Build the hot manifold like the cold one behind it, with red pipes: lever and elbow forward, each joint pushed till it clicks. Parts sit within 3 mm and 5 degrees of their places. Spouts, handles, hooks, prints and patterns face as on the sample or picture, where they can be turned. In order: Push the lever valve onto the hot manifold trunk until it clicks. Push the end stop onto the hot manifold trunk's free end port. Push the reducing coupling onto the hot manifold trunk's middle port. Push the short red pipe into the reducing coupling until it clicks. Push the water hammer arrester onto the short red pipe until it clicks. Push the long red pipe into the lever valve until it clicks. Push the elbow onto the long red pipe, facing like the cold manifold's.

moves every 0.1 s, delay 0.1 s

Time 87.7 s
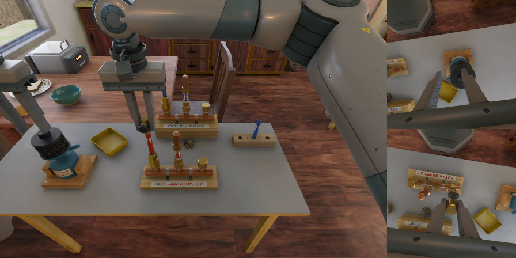C544 R469592347500600501400500500024e553527339 L398588343500600500400500501045e344541281 E500543

R502516499
R501514499
R501516499
R501518499
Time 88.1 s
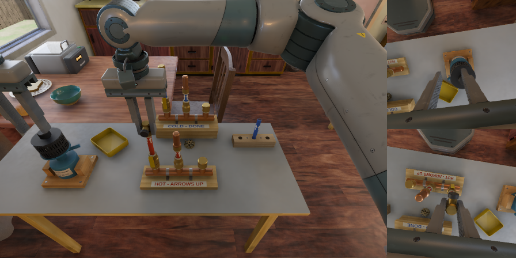C543 R468594348500600501400500500024e553529340 L398588344500600500400500501045e344541282 E500543

hold
hold
hold
hold
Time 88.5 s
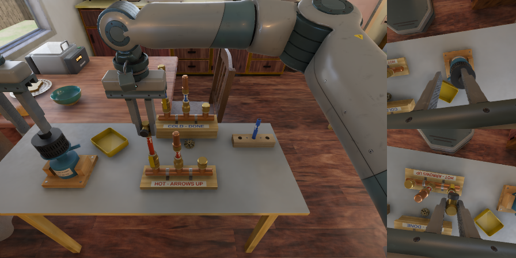C543 R468595348500600501400500500024e553529340 L398588344500600500400500501045e344541282 E500543

hold
R502506498
R502499498
R502498498
R502497498
hold
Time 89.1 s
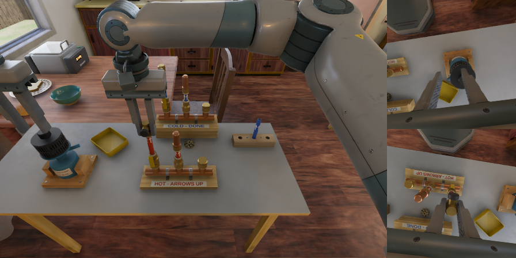C544 R469595348500600501400500500024e554529339 L398588344500600500400500500045e344541281 E500543

hold
hold
hold
R502498498499500500540
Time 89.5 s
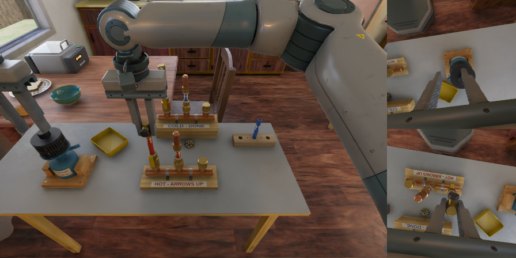C544 R469595347500600501400500500024e554529339 L398588343500600500400500501045e344541281 E500543

R502499498499500500540
R501500499499501500531
R501502499
hold
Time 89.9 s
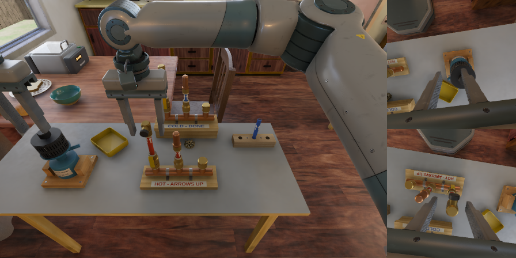C544 R469595347500600500400500501070e554529340 L398588343500600500400500501045e344541281 E500543

hold
R501493499
R501484499
R501470499
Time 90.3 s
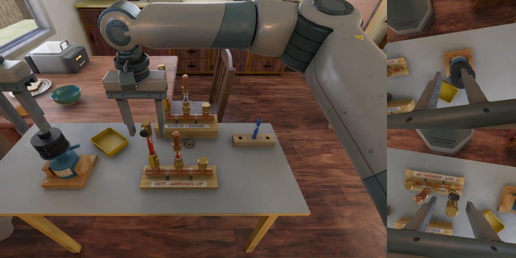C544 R469594347500600500400500501070e554529339 L398588343500600500400500500045e344541281 E500543

R502460498
R510458493
R521463485e517476493
R535470476
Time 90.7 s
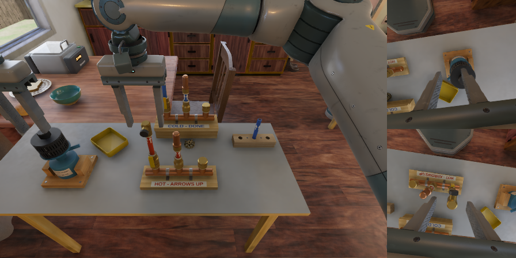C544 R470584347500600500400500501070e556522338 L398588343500600500400500501045e344541281 E500543

R546475468
R552479464
R555482461
R555485461
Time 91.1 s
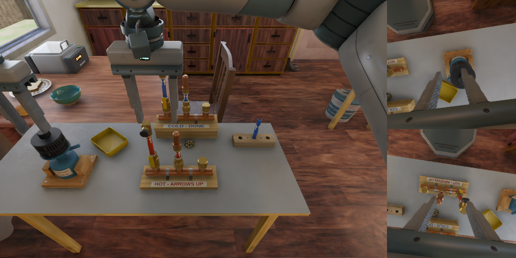C544 R483576338499600501400499501070e570516335 L398588343500600500400500501045e344541281 E500543

R552489463
R543496469
R532502477
R519504486
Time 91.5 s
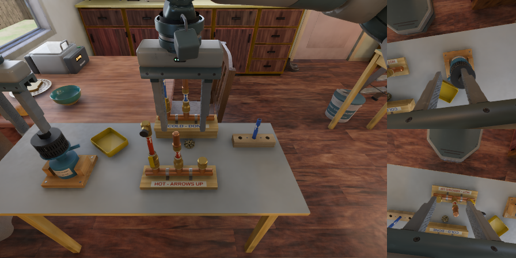C544 R499573326499600501400499501070e583515332 L398588343500600500400500501045e343541281 E500543

hold
hold
hold
hold
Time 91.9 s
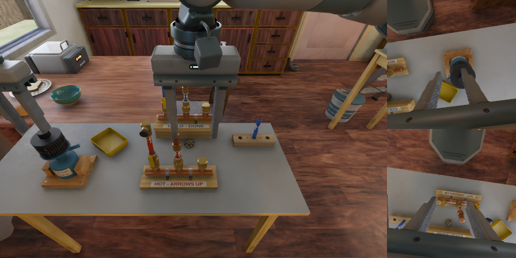C544 R501574325500600500400500501070e585515332 L398588343500600500400500500045e344541281 E500543

R502499499
hold
hold
hold
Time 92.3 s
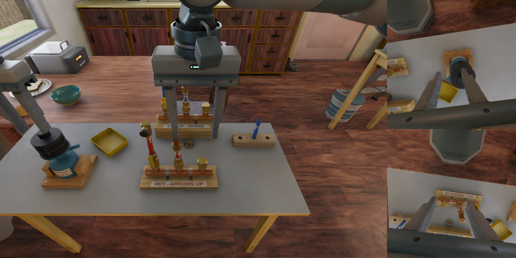C544 R501574325500600500400500501070e585515332 L398588343500600500400500500045e344541281 E500543

hold
hold
hold
hold
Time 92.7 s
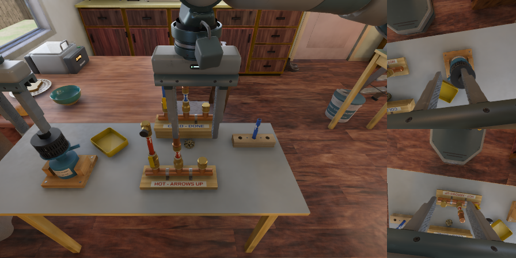C544 R501574325500600500400500501070e585515332 L398588343500600500400500501045e344541281 E500543

done
